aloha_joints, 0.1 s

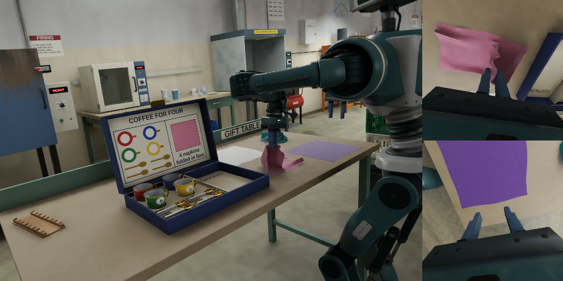R joints 107 76 -117 123 -89 74 -42, 361 -305 144, 1 10 -99, 100 -4 1, 50. L joints 85 35 -102 110 -101 86 -105, 405 145 98, 1 15 -99, 3 99 15, 12. Torso joints 420. Base. Camera -376 1125 449, 75 -62 -24, -66 -75 -10
[1.488, 0.619, -1.773, 1.923, -1.769, 1.504, -1.841, 0.11, 1.859, 1.324, -2.049, 2.148, -1.559, 1.286, -0.734, 0.46, 0.420, 0.000, 0.000, 0.000]

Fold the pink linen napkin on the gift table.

[1.496, 0.544, -1.772, 1.900, -1.761, 1.544, -1.801, 0.07, 1.859, 1.324, -2.049, 2.148, -1.558, 1.286, -0.735, 0.46, 0.420, 0.000, 0.000, 0.000]
